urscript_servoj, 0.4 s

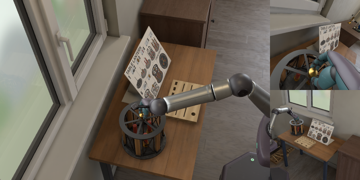R joints -14 47 6 61 -46 63 108, 729 102 239, 23 10 -97, 39 -92 0, 18, tips 7 29 123, 25 62 126, 6 62 124, -10 42 57, -22 42 51. Torso joints 585. Base. Camera 410 1055 1631, 22 -60 -77, -96 -28 -5
servoj([-0.2525, 0.8164, 0.1073, 1.0560, -0.8015, 1.0995, 1.8874])
rq_move(206)
set_thumb([0.007, 0.029, 0.123])
set_index([0.025, 0.062, 0.126])
set_middle([0.006, 0.062, 0.124])
set_ring([-0.010, 0.042, 0.057])
set_little([-0.022, 0.042, 0.051])
set_torso([0.585])
set_base([0.000, 0.000, 0.0000])

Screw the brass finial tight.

servoj([-0.2551, 0.8223, 0.1057, 1.0480, -0.8009, 1.1051, 1.8920])
rq_move(186)
set_thumb([0.007, 0.024, 0.123])
set_index([0.025, 0.066, 0.126])
set_middle([0.007, 0.067, 0.125])
set_ring([-0.011, 0.042, 0.056])
set_little([-0.021, 0.042, 0.051])
set_base([0.000, 0.000, 0.0005])
